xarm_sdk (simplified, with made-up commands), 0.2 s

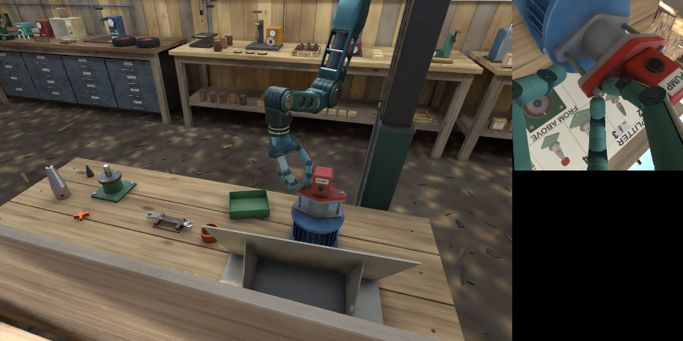R 143 419 202, -55 43 -71, -56 44 70, 35, tips 0 -47 153, 13 8 153, -13 8 153. Base. Camera 50 1076 692, 27 -78 -56, -95 -32 -1
arm.set_servo_cartesian([143.4, 418.8, 202.4, 135.6, 0.1, -128.2])
arm.set_gripper_position(200)
arm.move_thumb(0.0, -46.7, 152.7)
arm.move_index(13.2, 7.6, 153.0)
arm.move_middle(-13.1, 7.6, 153.1)
base.move(0.0, 0.0, 0.0)

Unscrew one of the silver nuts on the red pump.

arm.set_servo_cartesian([145.5, 421.5, 201.3, 135.6, 0.1, -108.7])
arm.set_gripper_position(181)
arm.move_thumb(0.0, -46.6, 152.7)
arm.move_index(11.8, 7.2, 152.7)
arm.move_middle(-10.1, 5.6, 151.1)
base.move(0.2, 0.0, 0.0)
